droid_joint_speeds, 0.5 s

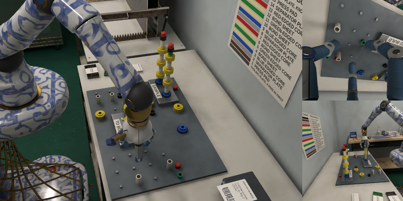R joints 33 38 -12 95 17 54 -137, 435 -296 153, 1 14 -99, 11 98 14, 55, tips 0 -36 147, 31 18 146, -31 18 147. Torso joints 508. Base. Camera 313 -898 913, 19 72 -67, 97 -22 4

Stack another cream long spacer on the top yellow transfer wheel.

[-0.03, 0.29, -0.06, -0.03, -0.02, -0.39, -0.04, 0.61, 0.000, 0.000, 0.000, 0.000, 0.000, 0.000, 0.000, 0.000, 0.000, 0.000, 0.000, 0.000, 0.000]
